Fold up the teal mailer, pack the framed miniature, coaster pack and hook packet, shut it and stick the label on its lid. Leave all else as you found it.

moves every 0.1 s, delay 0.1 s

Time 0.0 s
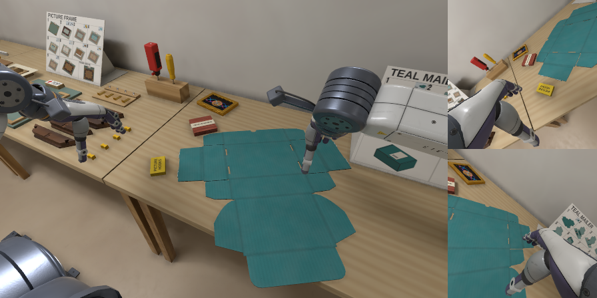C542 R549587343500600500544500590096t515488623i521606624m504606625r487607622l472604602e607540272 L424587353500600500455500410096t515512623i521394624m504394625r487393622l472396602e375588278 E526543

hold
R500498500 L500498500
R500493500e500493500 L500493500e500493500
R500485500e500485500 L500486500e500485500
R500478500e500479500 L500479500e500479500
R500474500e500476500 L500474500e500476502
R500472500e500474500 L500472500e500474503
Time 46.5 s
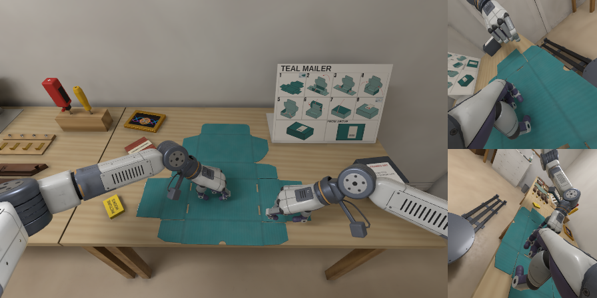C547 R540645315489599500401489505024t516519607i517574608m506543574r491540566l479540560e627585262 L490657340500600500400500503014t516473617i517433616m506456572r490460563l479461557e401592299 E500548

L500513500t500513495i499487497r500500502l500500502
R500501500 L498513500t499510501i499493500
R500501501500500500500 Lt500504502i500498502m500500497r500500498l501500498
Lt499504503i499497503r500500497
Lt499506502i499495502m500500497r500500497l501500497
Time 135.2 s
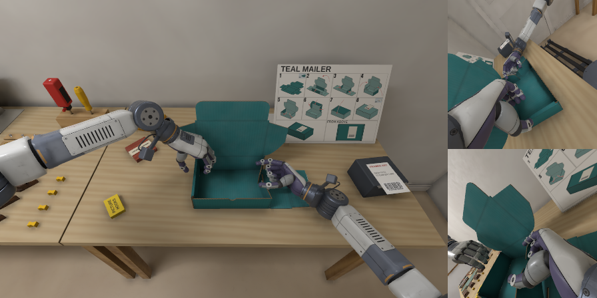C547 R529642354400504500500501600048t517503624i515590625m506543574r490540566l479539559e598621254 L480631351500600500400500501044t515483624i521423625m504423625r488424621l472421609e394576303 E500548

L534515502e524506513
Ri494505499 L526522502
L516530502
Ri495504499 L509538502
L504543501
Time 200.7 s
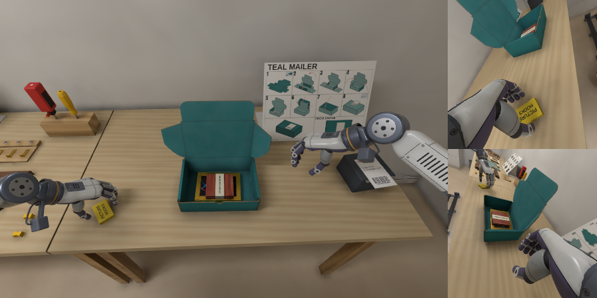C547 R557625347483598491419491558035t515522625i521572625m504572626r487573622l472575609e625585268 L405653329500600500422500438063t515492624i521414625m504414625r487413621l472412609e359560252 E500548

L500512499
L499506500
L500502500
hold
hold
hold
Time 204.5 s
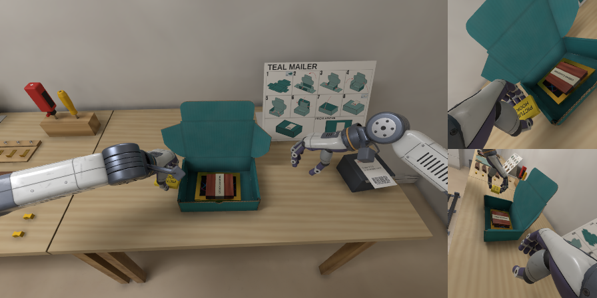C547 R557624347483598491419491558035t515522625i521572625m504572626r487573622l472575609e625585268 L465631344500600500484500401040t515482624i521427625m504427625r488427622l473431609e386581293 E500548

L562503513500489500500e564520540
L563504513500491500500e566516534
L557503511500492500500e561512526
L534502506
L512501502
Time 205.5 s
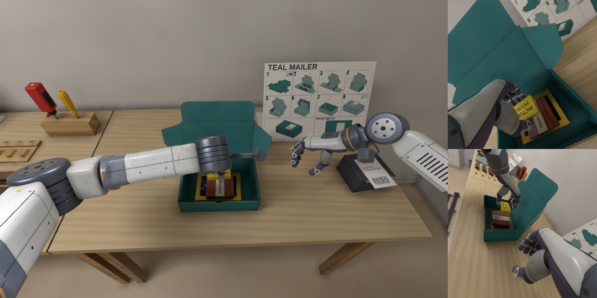C547 R557625347483598491419491558035t515522625i521572625m504572626r487573622l472575609e625585268 L496633350500600500502500400040t515482624i521427625m504427625r488427622l473431609e415589308 E500548

L500501499
hold
hold
hold
L500510501
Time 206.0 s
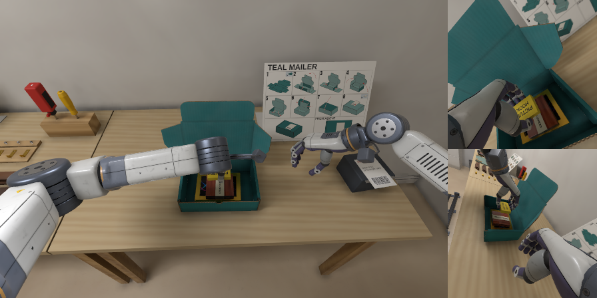C547 R557625347483598491419491558035t515522625i521572625m504572626r487573622l472575609e625585268 L496633350500600500502500400040t515482624i521427625m504427625r488427622l473431609e415589308 E500548

L500521501500501500500
L500528500
L500527500
L500521500
L500515500
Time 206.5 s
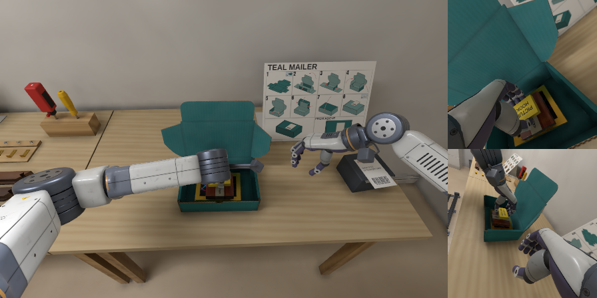C547 R557625347483598491419491558035t515522625i521572625m504572626r487573622l472575609e625585268 L496644350500600499501499400040t515482624i521427625m504427625r488427622l473431609e415593306 E500548

L500509500e501501500
L500507500
L500504500
hold
hold
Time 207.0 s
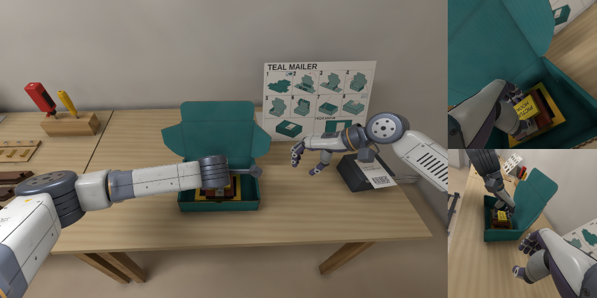C547 R557625347483598491419491558035t515522625i521572625m504572626r487573622l472575609e625585268 L496648350500600500501500400040t515482624i521427625m504427625r488427622l473431609e415594305 E500548

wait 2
Lt500489498i499506499
Lt500496500i500502500m500501500r500501500
Lt500501500i500499500m500499500r500499500l500499500
Lt500503500i500497500m500497500r500496500l500496500
Lt500504500i500495500m500495500r500494500l500494500
Lt500505500i500494500m500494500r500493500l500488500
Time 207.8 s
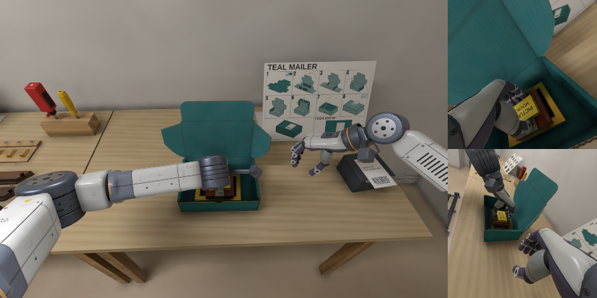C547 R557625347483598491419491558035t515522625i521572625m504572626r487573622l472575609e625585268 L496648350500600500501500400046t515485624i521423625m504423625r488423622l473427609e415594305 E500548

Lt500503500i500496500l500490500
Lt500501500
hold
Ll500499500
L500499500
L500491500
L500483500
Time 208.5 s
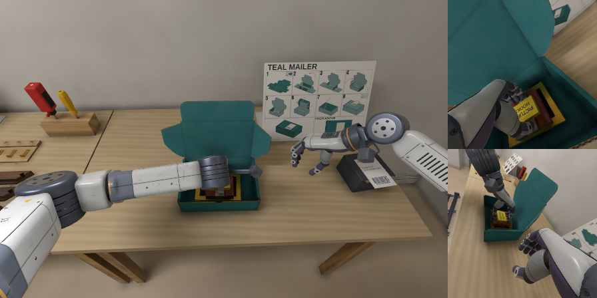C547 R557625347483598491419491558035t515522625i521572625m504572626r487573622l472575609e625585268 L496648350500600500501500400053t515488624i521420625m504419625r487419622l473416609e415594305 E500548

L500478500
L500480501
L500487500
hold
hold
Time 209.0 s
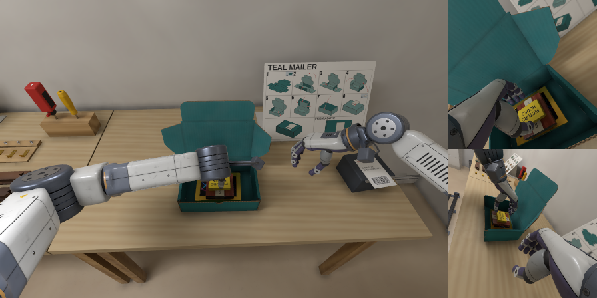C547 R557625347483598491419491558035t515522625i521572625m504572626r487573622l472575609e625585268 L496639350500600500501500400053t515488624i521420625m504419625r487419622l473416609e415592306 E500548

hold
R500498500 L500498501
R500491500e500491500 L500491500e501489502
R500482500e500482500 L500482500e501480502
R500475500e500476500 L500475500e500475501
R500473499e500476500 L500473499e501476501
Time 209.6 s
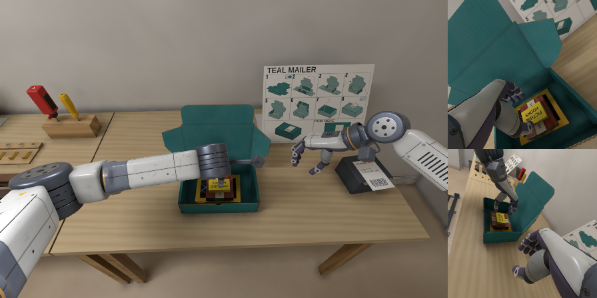C547 R557624347483598491419491558035t515522625i521572625m504572626r487573622l472575609e625586268 L496638350500600500501500400053t515488624i521420625m504419625r487419622l473416609e414592307 E500548

R500473500e500476500 L500473500e501476501
R500477500e500477500 L500477500e501477500
R500484500e499479500 L500484500e501480499
R500492500e499487499 Le501487499
hold
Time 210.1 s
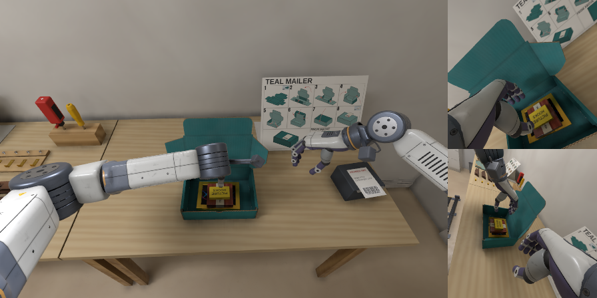C547 R557624347483598491419491558035t515522625i521572625m504572626r487573622l472575609e625586268 L496639350500600500501500400053t515488624i521420625m504419625r487419622l473416609e414592307 E500548

hold
hold
hold
hold
R486482505502501498500 L478497497499505495500t500508500i500491500m500492500r500492500l500494500
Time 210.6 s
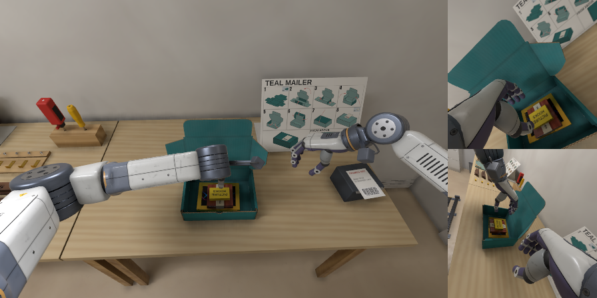C547 R557625347483598491419491558035t515522625i521572625m504572626r487573622l472575609e625586268 L496639350500600500501500400053t515488624i521420625m504419625r487419622l473416609e415591307 E500548

R471466511504503497500 L456494494498511490500
R460455514506503496500 L441493492497514486500
R459456514505503495500 L441493491497514485500r500498500l500498499e428477456
R462458514505504496500 L443493491497514485500m500499500
R464463515505506497500 L447492493497513486500
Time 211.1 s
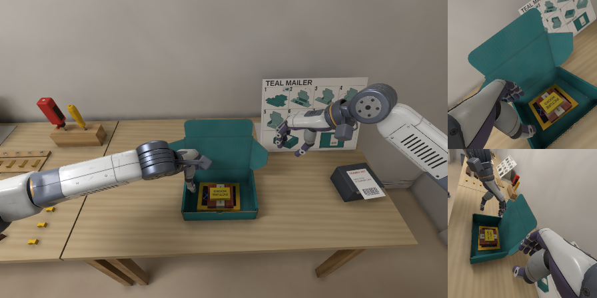C547 R541606354489599499422492562035t515522625i521572625m504572626r487573622l472575609e618583282 L473636346520598493479497402069t515496624i521411625m504411625r487411622l473412609e383583289 E500548

R461469516505510497500 L450495496497512484500
R458475516505513498500 L453498500496509482500
R456483517504516499500 L458502506496505480500e479488470
R457490517504518500500 L466504511496502479500e490504478
R455497519504522501500 L473509517495499476500e500524482
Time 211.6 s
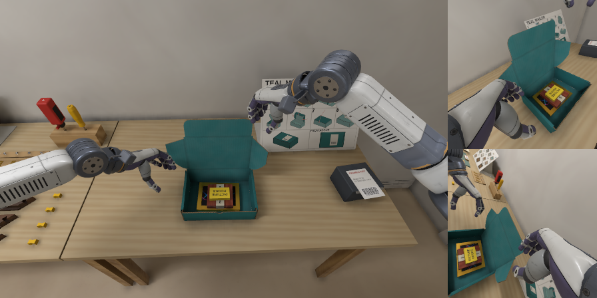C547 R522594362493599508435489575035t515522625i521572625m504572626r487573622l472575609e606582296 L453635347544588484465500406070t515496624i521411625m504411625r487411622l473412610e369574274 E500548

R451501521504526501500 L477512523493495472500e510540487
R449504521504528502500 L482516526492492469500e520549493
R446504521504529502500 L485519530492490467500e529552501
R447505522504530502500 L487521532491489466500
R448506522504529501500 L489521533491489467500
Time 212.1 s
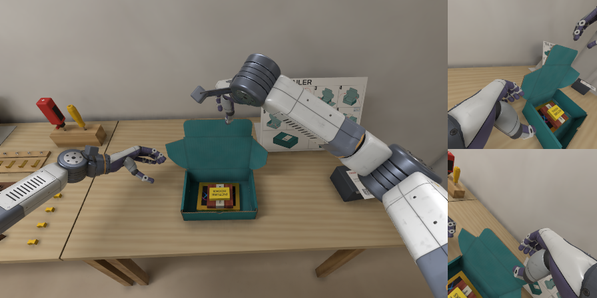C547 R497595372496599517476483595035t515522625i521572625m504572626r487573622l472575609e580583310 L444641359583553482477503403070t515496624i521411625m504411625r487411622l473412610e375592269 E500548

R462504516503521501500 L492515523493492476500e538535512
R482502507502510500500 L497508511497496488500
R499501501501503500500
hold
hold
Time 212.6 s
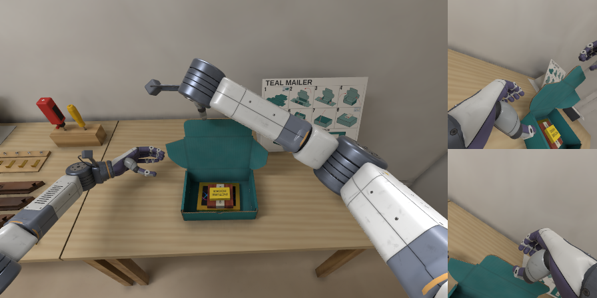C547 R485596378500598521500479598035t515522625i521572625m504572626r487573622l472575609e558582315 L442645367596526487486500401070t515496624i521411625m504411625r487411622l473412610e389607273 E500548

hold
hold
L498500500
R500500500
hold
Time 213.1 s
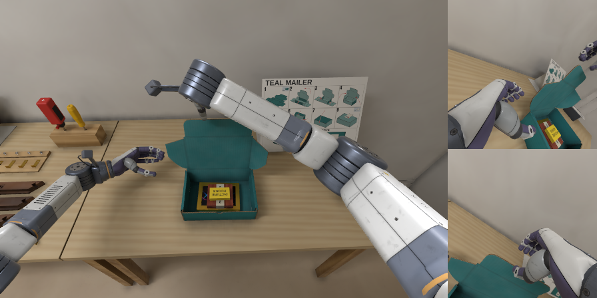C547 R485596378500598521500479598035t515522625i521572625m504572626r487573622l472575609e558582314 L441645367596526487486500401070t515496624i521411625m504411625r487411622l473412610e389607273 E500548

hold
R499507498t500503500i500498500m500497499r500498500l500498500
R500513496500499500500t500506500i500496501m500494500r500495500l500495500
R500519495i500496500r500495500l500495500 L500500500
R501520496t500505500i500495500m500495500r500495500l500495500
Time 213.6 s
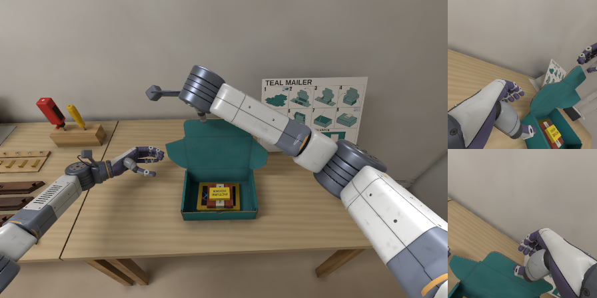C547 R485600377500598521499479598028t515526625i521569626m504568626r487570622l472572609e559584314 L441645367596526487487500401070t515496624i521411625m504411625r487411622l473412610e389607273 E500548

R500519496t500505500i500494500m500494500r500495500l500495500
R500514496t500505500i500495500m500494500r500495500l500495500e504505497
R500508496t500504500i500494500m500494500r500495500l500495500
R501503495t500505500i500494500m500494500r500495500l500495500
R500500495t500505500i500494500m500494500r500495500l500495500
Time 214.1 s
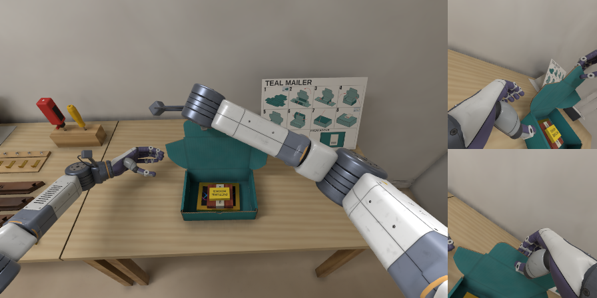C547 R484607375500598521499479598012t515533625i521561626m504559626r487562622l472564609e560588312 L441645367596526487487500401070t515496624i521411625m504411625r487411622l473412610e389607273 E500548

R500499495t500505500i500494500m500494500r500495500l500495500
R500500495t500505500i500494500m500494500r500495500l500495500
R500500495t500505500i500494500r500495500l500495500
R500500495t500505498i500496498m500497498r500491500l500491500
R500500496t502515493i499492496m501495496
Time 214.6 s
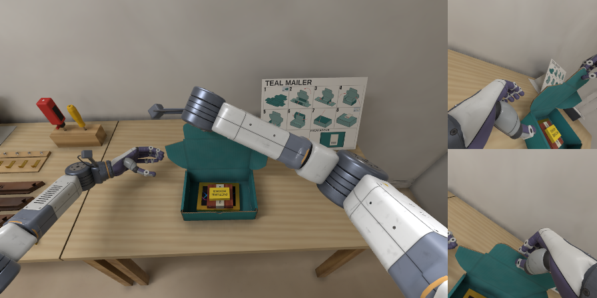C547 R485607372500598521499479598000t515538625i521553626m504553627r487554622l472556610e561589311 L441645367596526487486500401070t515496624i521411625m504411625r487411622l473412610e389607273 E500548

Rt503526488i499489494m501493496r501496498l501498499
R500500499t504531486i499489495r501495498l502497499
Rt504529486m500494497r501495498l502498499
Rt503528487i499488494r501496498l501499500
Ri499487494r501494497l501498499
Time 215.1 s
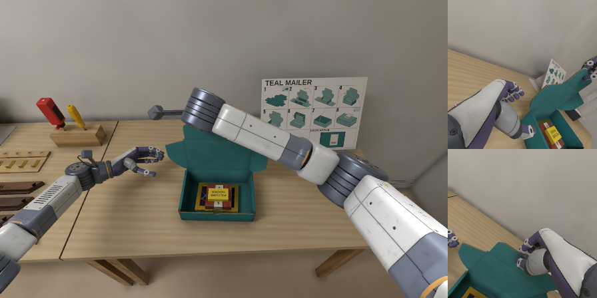C547 R485607371500598521499479598000t515539624i521552625m504551625r487551623l472552610e561589311 L441645367596526487486500401070t515496624i521411625m504411625r487411622l473412610e389607273 E500548

Rr501495498
hold
R500498499
hold
hold
hold
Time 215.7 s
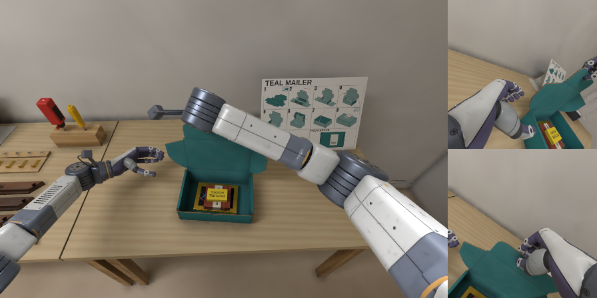C547 R485606371500598521499479598000t516539624i523552625m504551625r487550622l473551609e561589311 L441645367596526487487500401070t515496624i521411625m504411625r487411622l473412610e389607273 E500548

R500501496500503500500 L515500501500502500500
R499502492500505500500 L528500501500505500500
R499503490500506500500 L531499497500506500500
R499503491500505500500r501494497l501500500 L521500492500504500500
R500503494500504500500 L511500487500502500500
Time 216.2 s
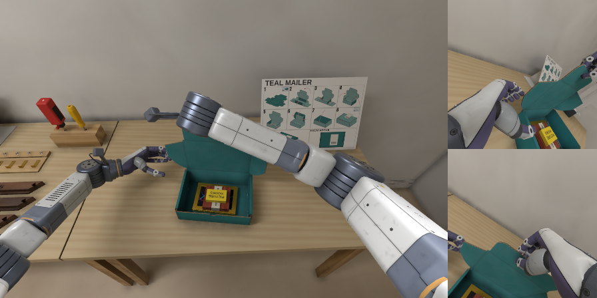C547 R484607368501598521505479598000t516539624i523552625m504551625r487550622l473552609e559590311 L450645366595526481481500402070t515496624i521411625m504411625r487411622l473412610e391608275 E500548

R500503497 L503500485
L499500485
L500501485e489498487
L502501485i500502500
L504502484m500502500
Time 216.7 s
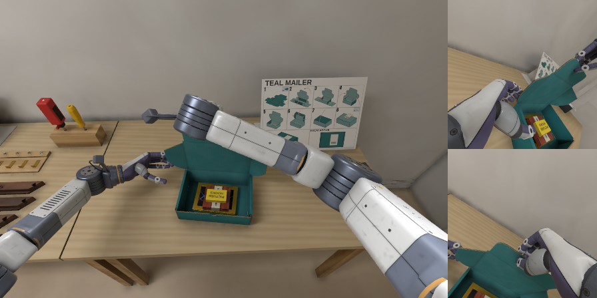C547 R484607367501598521506479598000t516539624i523551625m504551625r487551622l473553609e559590311 L452645359595526481480500402072t515496624i521408625m504409625r487411622l473412610e388608270 E500548

L506501484i500505501m500503500
L508501485
Rt502527488m501495498r501493496l500499499 L511501487i499507501m500503500
L513501489
L513500492i499507500
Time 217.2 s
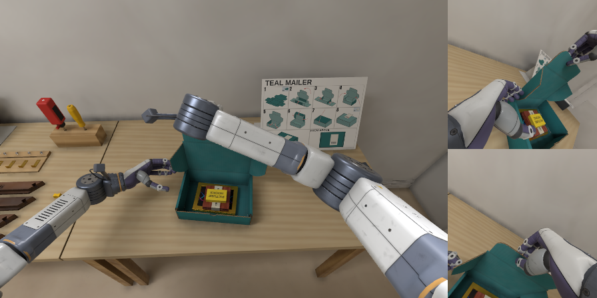C547 R484607367501598521506479598000t516539624i523551625m504551625r487551622l473553609e559590311 L456645352595526481480500402071t515496624i521408625m504411625r487411622l473412610e385608264 E500548

L510500495i500508500m500499500
L501500501
L491500508
L482500517
L480500521i501501500
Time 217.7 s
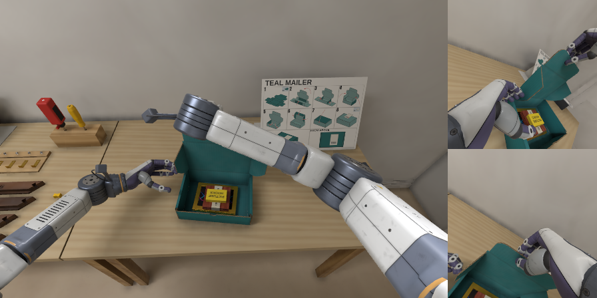C547 R484607367501598521507479598000t515539624i523551625m505551625r487551622l473553609e559590311 L455645354595526481480500402067t515496624i520415625m504411625r487411622l473412610e386608265 E500548

L486500517i501499500
Li501496500
L499500501i500496500
Rt503527487r502492496 Li500497500
hold
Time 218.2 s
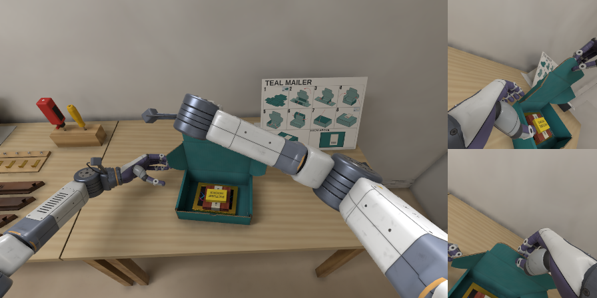C547 R484607367501598521506479598000t516539624i523551625m505551625r487551622l473553609e559590311 L451645358594526480480500402069t515496624i521412625m504411625r487411622l473412610e387608268 E500548

hold
hold
hold
L501500500
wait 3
R499504493512501499500m499496498r502491495l501500500 L498497506t500507500i500492500m500493500r500493500l499491497
R499505486524502498500e509510494 L496494510
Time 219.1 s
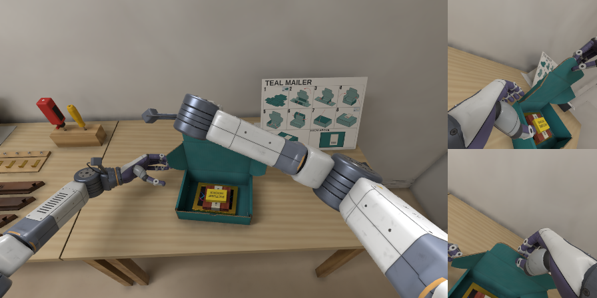C547 R484607367501598522507478597000t516539624i523551625m505551625r487551622l473553609e559590311 L451645358594526480480500402070t515496624i521411625m504410625r487410622l473412609e387608268 E500548

R499506483531502498500e510512492 L496491513
R499508485532502498500e507512492 L496492512500501500500
R499509486532501498500e505513492 L496492513r500499500l500498499
R499511486532501498500e502513492 L496493513
R499514485531501498500e498513491 L496492513
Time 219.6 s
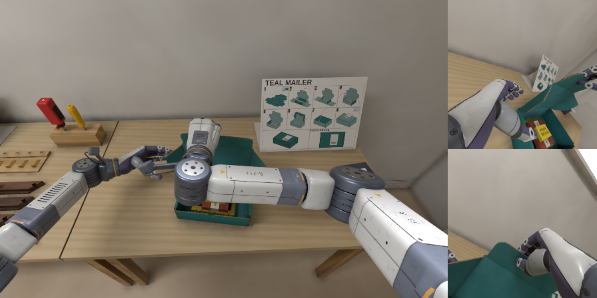C547 R484608360506569572506428569000t516539624i523552625m503552625r486551622l473556610e563596307 L449640365594526480479500402084t515503624i521404625m504404625r487403622l473404607e389606274 E500548

R499517485530501498500e495519486 L495492513
R499520486528501498500e494528479 L495492513
R500523487526501498500e494533474 L496493512
R500526490523501498500m501495498r503489494l500496499e493531474 L496492513500501500500
R500527493521500499500e491526477 L496493512
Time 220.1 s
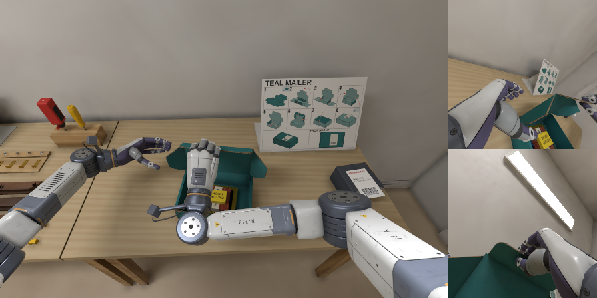C547 R483614354508532594503405532000t516539624i523552625m503552625r486552622l474555609e561606300 L447636370594526479479500402084t515503624i521404625m504404625r487403622l473404607e390604278 E500548

R501526497518500499500e489521479 L498495508
R501525500516500499500r502491495l499499500e487517481
R501523503514500499500e486513485 L500500501
R501521504511500500500r501493496e486510488
R501514504506500500500e491507492
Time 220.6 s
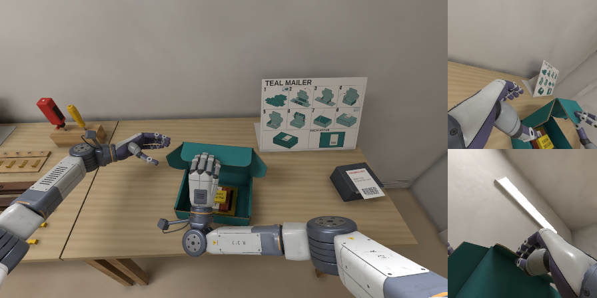C547 R483623354509503600500400503000t516539624i523551625m504552625r488551621l473552609e555616291 L446634373594526479478500402084t515503624i521404625m504404625r487403622l473404607e391603281 E500548

hold
hold
R501504501
hold
R501501501496500501500t501514495i498493497m500497499r501497498
R501494501490500501500t500499500i500499500m500499500r500499500
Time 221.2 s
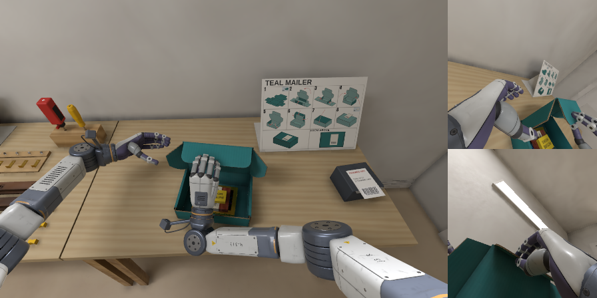C547 R483624354509500600500400500000t516538624i523551625m504553626r488551621l473552609e553617289 L446634373594526479478500402084t515503624i521404625m504404625r487403622l473404607e391603281 E500548

R501488501485500501500t500498500i500502500m500502500r500502500l500502500
R501484501483500501500t500497500i501504500m500505500r500504500l500505500
R501482501482500501500t500491500i501512501m500511500r499515501l500511500
R501480503480500502500t500480500i500524500m500524500r499526500l499522500e512495505
R501478504478500502500t500471500i498531498m500531499r501530500l500526501e509494506
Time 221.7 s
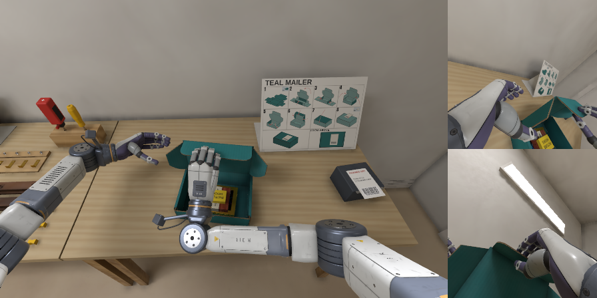C547 R483617354509529595503404529024t516527625i524566626m504566626r487567622l472565609e560616290 L446634373594526479478500402084t515503624i521404625m504404625r487403622l473404607e391603281 E500548

R500477505477500502500t500470500i499532499m500530499r501529500l498527499e505494506
R501474497477499502500i498520500r501517500l500521496e502496504
R502470484478498503500i498508500r500509500l501512496e500498502
R514475477480495506500l501505498e514500497
R532489479483491510500e542501489
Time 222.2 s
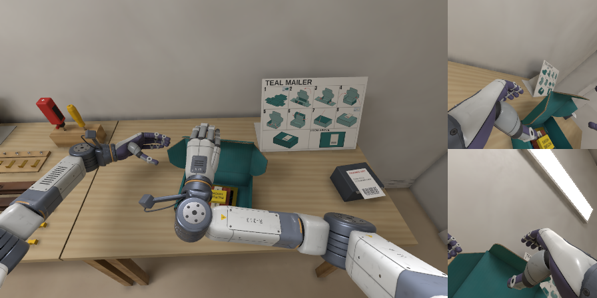C547 R484607350505561579506420560084t515497625i521597625m504596625r488596622l473594607e562614291 L446635373594526479478500402084t515503624i521404625m504404625r487403622l473404607e391603281 E500548

R550502485485487514500e571498479
R558508489486485517500e588489470
R560509491486484519500e595476462
R559510490486483519500e597461455
R557512490486483519500e590447450
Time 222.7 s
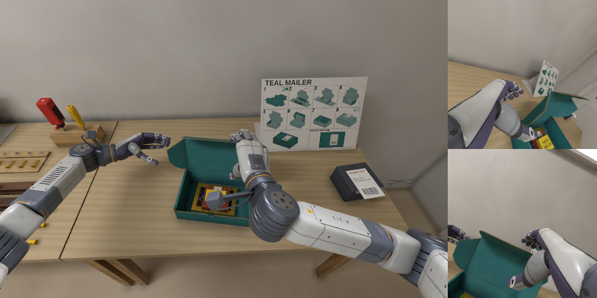C547 R508609342469575558507441581084t515497625i521596625m504596625r488596622l472597606e596610279 L446635373594526479478500402084t515503624i521404625m504404625r487403622l473404607e391603281 E500548

R558512491486484519500e578437447
R556514496486485519500e560437451
R550517503485485520500
R540521512485487521500
R532524522484489522500
